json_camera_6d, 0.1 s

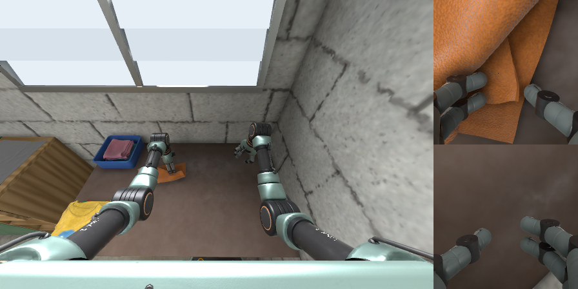R 138 74 786, -17 55 82, -69 -66 30, 29, tips 0 -24 146, 12 23 147, -12 23 147. L -266 132 864, 1 65 76, -31 -72 62, 38, tips 0 28 145, 12 -27 146, -12 -27 146. Base. Head 0 50. Camera 769, 0 -64 -77
{"right": {"position": [0.138, 0.074, 0.786], "rotation": [-0.702, 0.514, -0.493, -0.691, -0.659, 0.297], "gripper": 0.029, "thumb": [0.000, -0.024, 0.146], "index": [0.012, 0.023, 0.147], "middle": [-0.012, 0.023, 0.147]}, "left": {"position": [-0.266, 0.132, 0.864], "rotation": [-0.951, 0.239, -0.195, -0.308, -0.718, 0.624], "gripper": 0.038, "thumb": [0.000, 0.028, 0.145], "index": [0.012, -0.027, 0.146], "middle": [-0.012, -0.027, 0.146]}, "base": [0.000, 0.000, 0.000], "head": [0.001, 0.874]}

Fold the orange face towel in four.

{"right": {"position": [0.137, 0.073, 0.786], "rotation": [-0.702, 0.514, -0.493, -0.691, -0.658, 0.298], "gripper": 0.030, "thumb": [0.000, -0.024, 0.146], "index": [0.012, 0.023, 0.147], "middle": [-0.012, 0.023, 0.146]}, "left": {"position": [-0.265, 0.134, 0.864], "rotation": [-0.951, 0.239, -0.195, -0.309, -0.720, 0.621], "gripper": 0.009, "thumb": [0.000, 0.007, 0.138], "index": [0.012, -0.012, 0.142], "middle": [-0.012, -0.012, 0.142]}, "base": [0.000, 0.000, 0.000], "head": [0.001, 0.872]}
